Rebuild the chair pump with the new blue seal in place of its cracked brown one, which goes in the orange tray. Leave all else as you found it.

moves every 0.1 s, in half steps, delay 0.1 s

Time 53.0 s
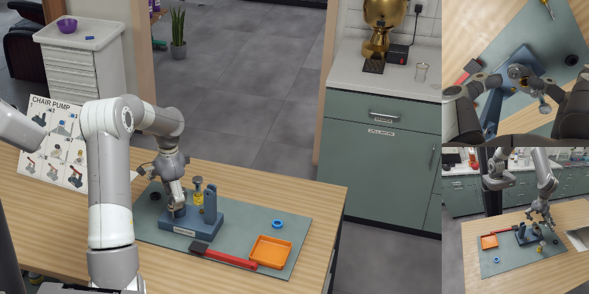C533 R459783612500600500460500592042t500466658i530622659m500531660r470625657e435664530

R500506500t500506500i500502498m500495500
R500522500
R500534500t500506500m500495500
R501530503t500504500i500503497m500495500
R500520500m500495500
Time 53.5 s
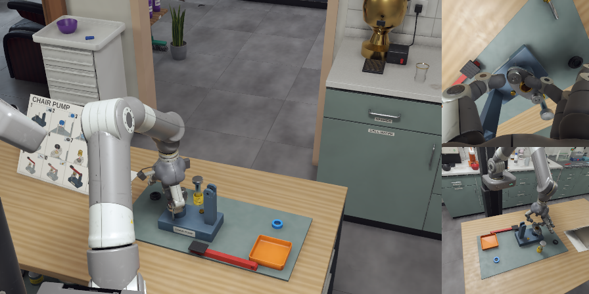C533 R459788612500600500460500592031t500471658i530621660m500526660r470625657e435665532

R500508500500500500500t500503500m500495500
Rt500498500m500495500
Rm500495500
Rt500501499m500498499
Rt500511495i500502498m500485492r500496504
Rt500520490i500498502m500474483r500493506
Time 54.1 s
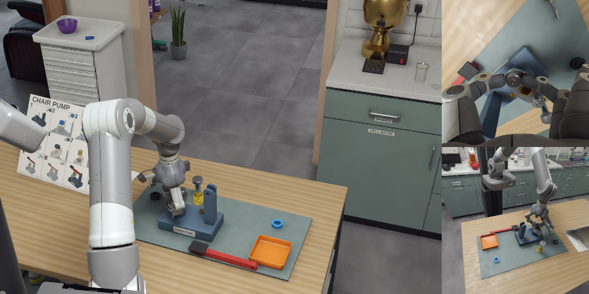C533 R459790612500600500460500592024t500472658i530621661m500520660r470625657e435666533

R501500498t500523487i500495504m500468477r500493506
R501498498500496500500t500521488i500493505r500492506
R500498500500480500500t500522488i500493505m500467478r500492506
R500498500500466500500i500492505r500492506
R500498500500462500500i500492505r500492505
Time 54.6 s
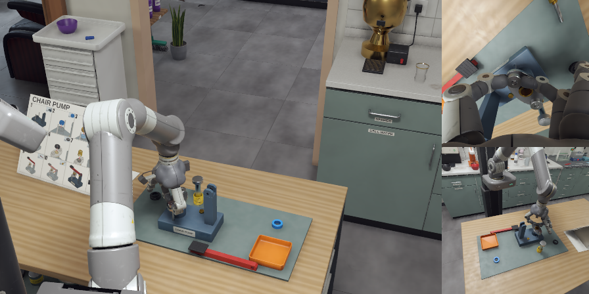C533 R459790612500600500447500585019t500476657i530611668m500518658r470612667e437666533

R502498501500462500500i500492505r500492505
R502498501500462500500i500492505r500493504
R500498500500462500500r500493504
R500498500500462500500
R500498500500462500500e504500500
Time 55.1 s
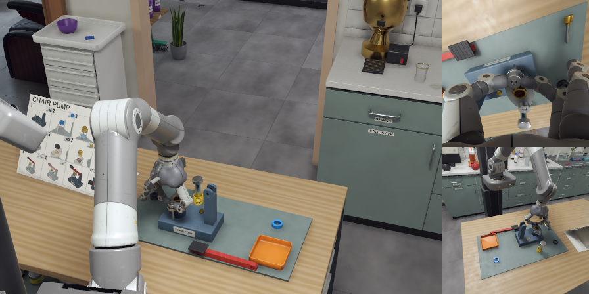C533 R459790612500600500420500560018t500476657i530600674m500517658r470601674e440665533

R501498498500462500500m500468479r500497501
R501498498500460500500
R501500498500460500500r500497501
R501500498500462500500r500496501
R501498498500462500500
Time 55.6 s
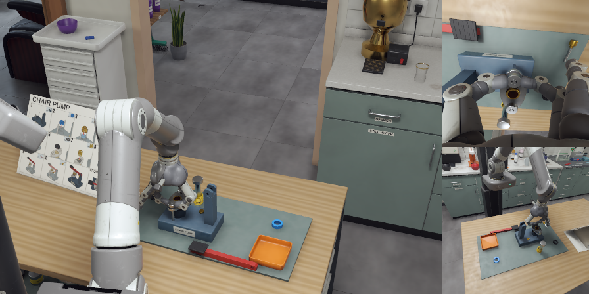C533 R459790612500600500405500531018t500476657i530600675m500517658r470597675e442665532

R501498498500460500500
R501500498500462500500
R501500498500468500500
R500498500500482500500
hold
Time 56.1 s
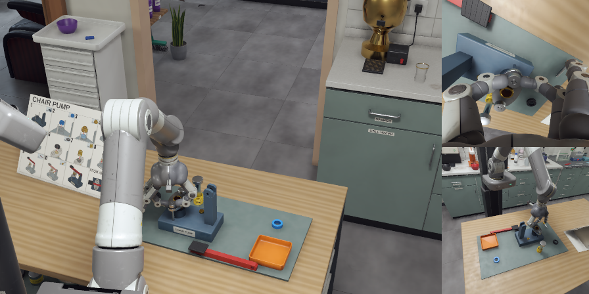C533 R459790612500600500400500497018t500476657i530600675m500517658r470594676e446665532

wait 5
Rt500514493m500478488
R501496498t500503499m500494498
Rt500499500m500500501
Rt500498499m500501499
Rt500497499m500502499
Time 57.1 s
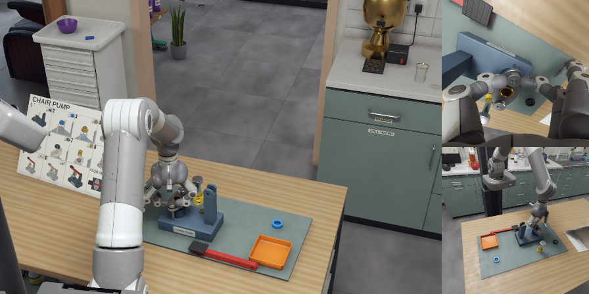C533 R459790612500600500400500497020t500475658i530600675m500519660r470594676e446664531

R500500500t500497499m500502499
Ri500502499m500502500r500502499
Rt500501500m500502500
Rt500501500i500509495m500502500r500511495
Rt500501501i500513492m500502501r500519490
R500498500500504500500i500515489r500517490
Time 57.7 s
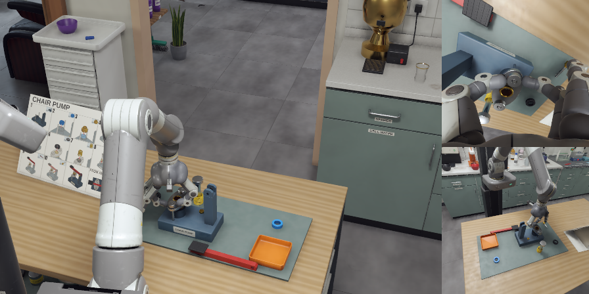C533 R459790612500600500400500497026t500473657i530604673m500522659r470598674e446664531

R500494500500514500500i500511492r500516489
R502490501500524500500m500501500r500512491
R504492500500530500500i500506495r500509493
R504498500500534500500i500505496r500505496
R506500500500534500500i500505496
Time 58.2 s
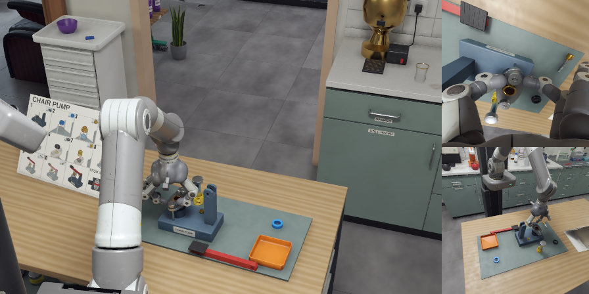C533 R459788612500600500401500517028t500473658i530617663m500524660r470623659e444664531

R506500500500532500500i500505496r500501499
R509500499500532500500i500505495
R509500499500534500500
R509500499498534499500
R507500494498528499500
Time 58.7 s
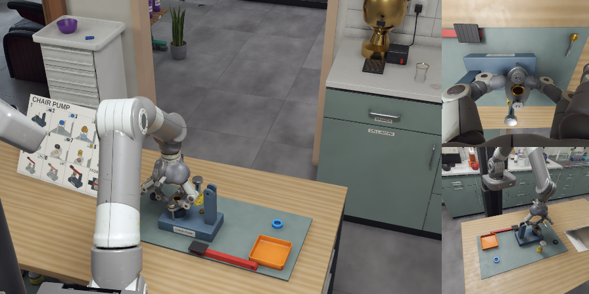C533 R461788612500600500412500548030t500473658i530623658m500526660r470624657e442665532

R495502479500514500500
R490502466m500497500e487482480
R496502460500500500500
R497502475m500494499
R470500512
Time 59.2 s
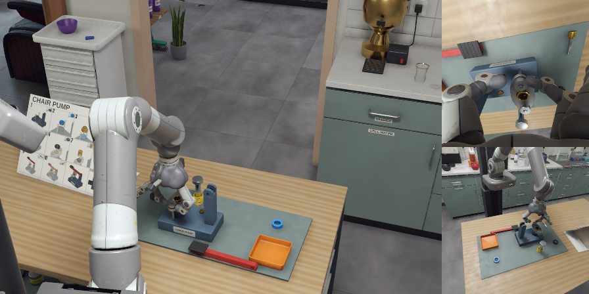C533 R460788605500600500418500557030t500473658i530624657m500526661r470624657e440661528

R450500538
R478502534m500501500
R518500524
R534500535t500502500
R523502546m500501500
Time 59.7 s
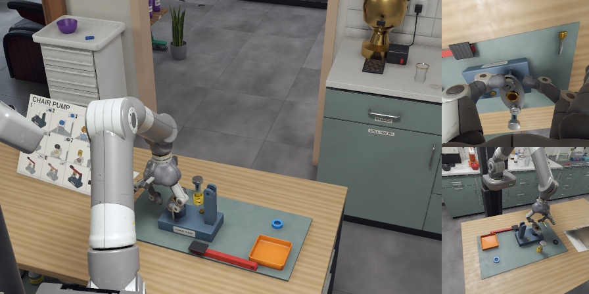C533 R457788612501600500418501557030t500470659i530624657m500524660r470624657e440665533

R502502539t500504499
R500500522
R529500488t500505498
R548500461t500504498
R521498463t500501500
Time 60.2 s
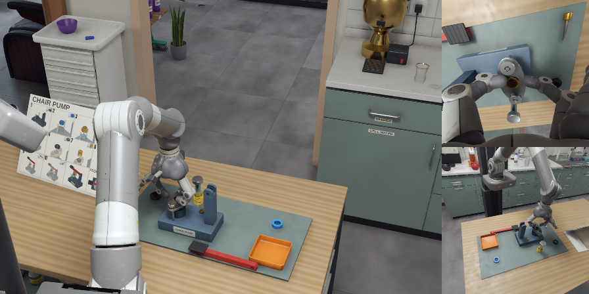C533 R463789616500600499418501557027t500474658i530624657m500524660r470624657e443666534

R484498476t500499500
R467504470
R476502456m500496498
R497500458m500495498
R499502476m500494498
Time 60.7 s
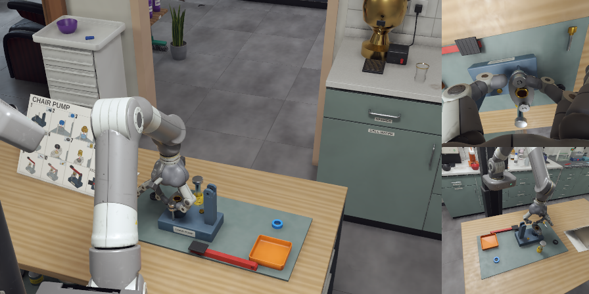C533 R460788608500600500418500557031t500474657i530624657m500528661r470624657e441662529

R469502513
R450500540m500496499
R480500535m500500501
R516500524m500502501
R534498535t500502500
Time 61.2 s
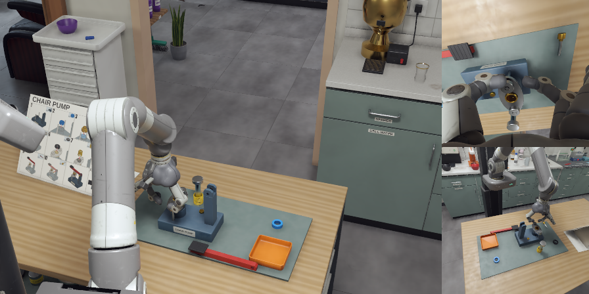C533 R454788610500600499418501557028t500471658i530624657m500523660r470624657e439664531

R525500546e505524526
R504502540t500504499
R500502522t500505499
R529500488
R550500462t500504498
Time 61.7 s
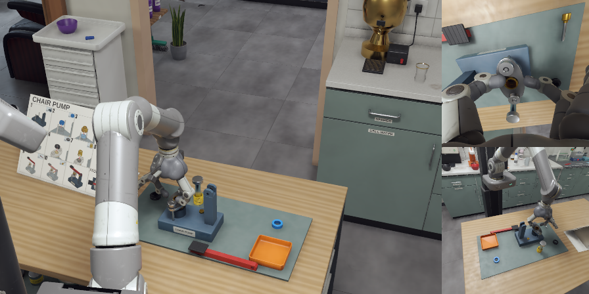C533 R459788618500600499418501557029t500472659i530624657m500524660r470624657e440669536

R523498464t500501499
R484498476t500499500
R465502469
R475502456m500496499
R497500458m500495498
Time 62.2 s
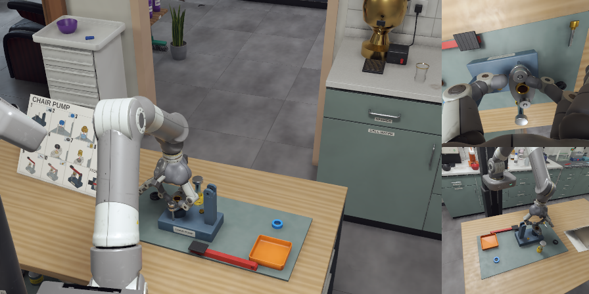C533 R460788609500600500418500557031t500474658i530624657m500528661r470624657e441662529

R498500478m500495498
R469502513m500495498
R450500538m500496499
R480500535m500500501
R518500524m500502501
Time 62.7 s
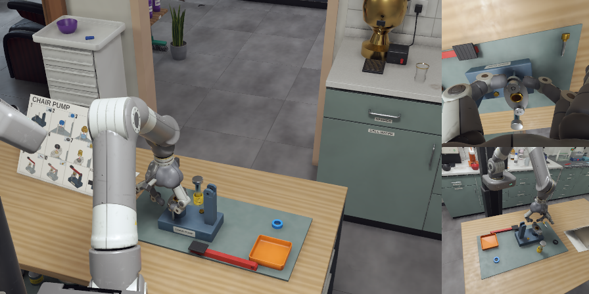C533 R454788609500600500417500556026t500474658i530624657m500523659r470624657e439663529

R535500536
R530500550
R505502543t500503499
R494502526t500504499
R511500500
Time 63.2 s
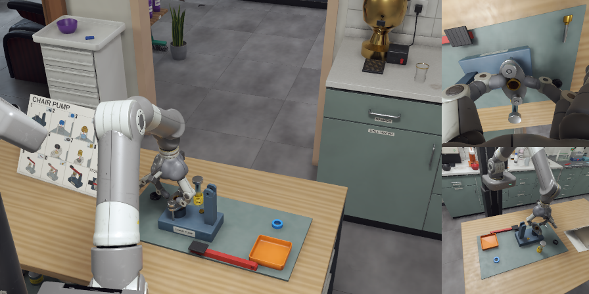C533 R459788618500600499418501557030t500471659i530624657m500524660r470624657e441669536

R526500482t500504499
R521500485t500502499
Rt500499500
hold
hold
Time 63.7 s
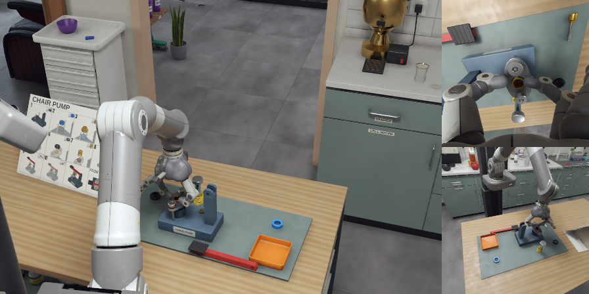C533 R462788616500600500417500556027t500474658i530624657m500524660r470624657e442667535

hold
hold
hold
hold
R518500488
R528500479e504490491
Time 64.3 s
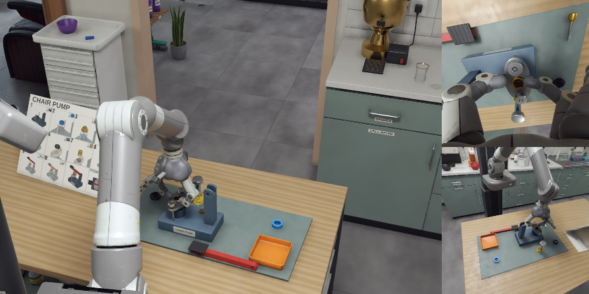C533 R462788616500600500417500556028t500473658i530624657m500524660r470624657e442667535

R507500477
R478500480
R468502472
R474502457m500497499
R492498456m500495499
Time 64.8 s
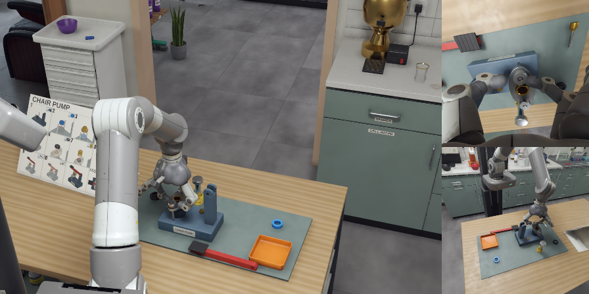C533 R460788609500600500418500557032t500473658i530624657m500529661r470624657e441663530

R501500470m500494498
R476500506m500493498
R451500537
R470502538m500499500
R509502525m500501500
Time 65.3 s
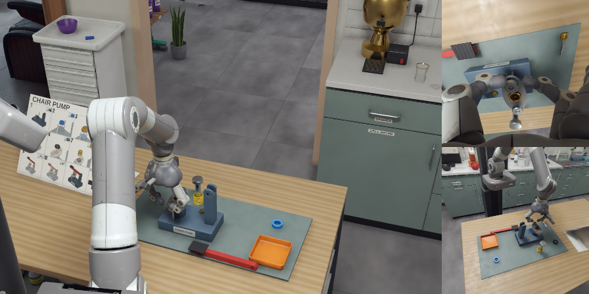C533 R454788610500600499418501557027t500472658i530624657m500522659r470624657e438663530

R531498531m500502500
R528502543t500503499
R507502542t500504499
R498500527
R524498494t500505499m500500501
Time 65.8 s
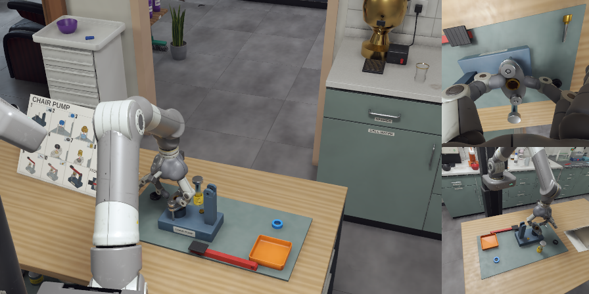C533 R459788618500600499418501557029t500471659i530624657m500524660r470624657e441668536

R551500464t500504499
R528498462t500501499
R488498476t500499500
R468502472m500498499
R470502456
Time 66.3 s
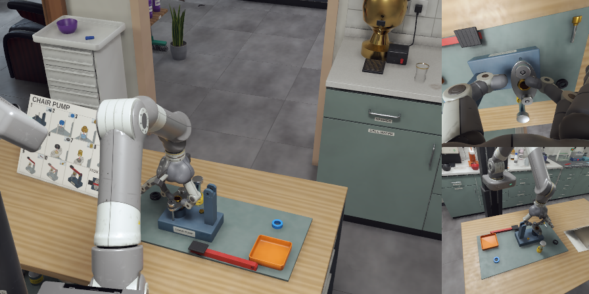C533 R461788611500600500418500557031t500474658i530624657m500528661r470624657e442664531

R494500457m500495498
R503500471
R476502506m500494497
R449500536e473518519
R470500538m500499500
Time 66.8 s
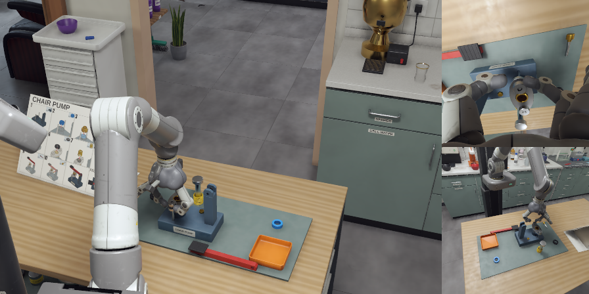C533 R455788608500600500417500557026t500473658i530624657m500523659r470624657e439662529

R511500526m500501501
R532498532m500502501
R530502544t500503499
R505504541
R496500526t500504499
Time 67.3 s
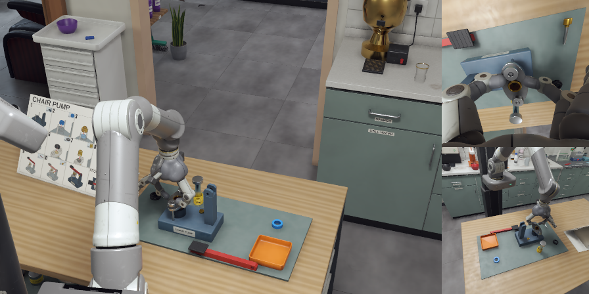C533 R459788617500600499418501557030t500471659i530625657m500524660r470624657e440668535

R524498494
R551500464
R530500462t500501499
R489498474t500499500
R468500472
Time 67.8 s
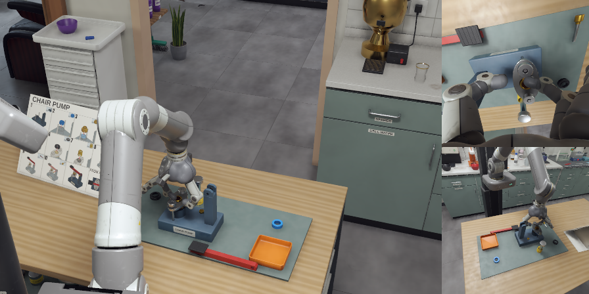C533 R464788613500600500418500557030t500474657i530625657m500527661r470624657e443665532

R470502456
R494500457m500495499
R501502470m500494499
R476502506m500493498
R451500537
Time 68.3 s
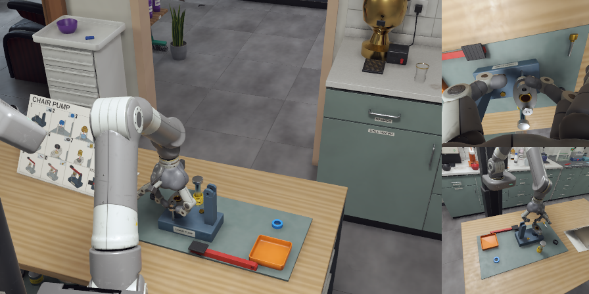C533 R458788606500600500417500557027t500473658i530624657m500524660r470624657e441661528

R472500538
R509500525m500501500
R531496531m500502501
R527498541t500503499
R507502542t500504498e499522525
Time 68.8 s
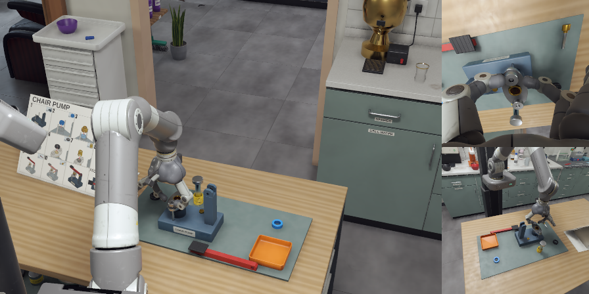C533 R459787615500600500418500557030t500471659i530625657m500524660r470624657e441666533

R496502531
R506500507t500505498
R526500484
R524498484
Rt500499501
